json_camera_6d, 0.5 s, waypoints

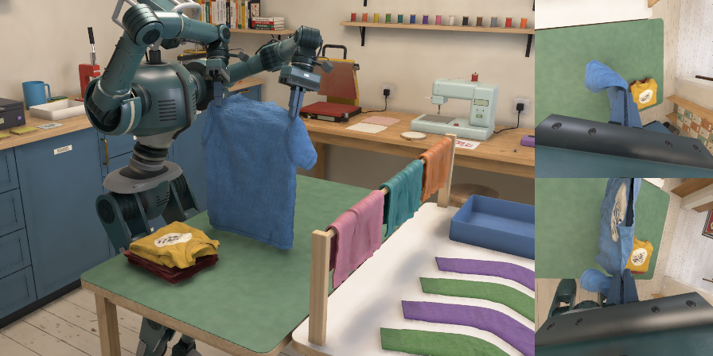R -146 -223 1642, 1 100 -9, -15 -8 -98, 3. L 72 -177 1513, -18 98 3, -80 -13 -59, 2. Base. Camera 1534, 0 -94 -33
{"right": {"position": [-0.146, -0.223, 1.642], "rotation": [0.988, -0.027, -0.151, -0.153, -0.083, -0.985], "gripper": 0.003}, "left": {"position": [0.072, -0.177, 1.513], "rotation": [0.577, 0.133, -0.806, -0.796, -0.129, -0.591], "gripper": 0.002}, "base": [0.000, 0.000, 0.000]}

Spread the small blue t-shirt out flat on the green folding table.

{"right": {"position": [-0.144, -0.215, 1.648], "rotation": [0.988, -0.030, -0.152, -0.154, -0.090, -0.984], "gripper": 0.000}, "left": {"position": [0.075, -0.170, 1.520], "rotation": [0.573, 0.129, -0.810, -0.799, -0.132, -0.586], "gripper": 0.000}, "base": [0.000, 0.000, 0.000]}
